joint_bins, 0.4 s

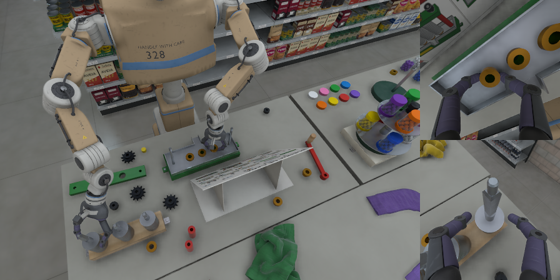R joints 89 25 -123 51 -46 -22 -112, 637 -451 128, 55 -42 -72, -61 -79 0, 68, tips 0 -43 146, 0 42 147. L joints 89 -1 -118 74 -62 6 -133, 401 84 53, 0 0 -100, -50 -86 0, 32, tips 0 24 146, 0 -24 146. Torso joints 593. Base. Camera 882 -147 944, -50 22 -84, 35 94 3

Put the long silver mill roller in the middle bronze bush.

123 125 127 123 132 127 128 138 128 128 128 128 128 128 128 128 128 128 128 128 128 34 128 128 128 128 128 128 128 128 128 128
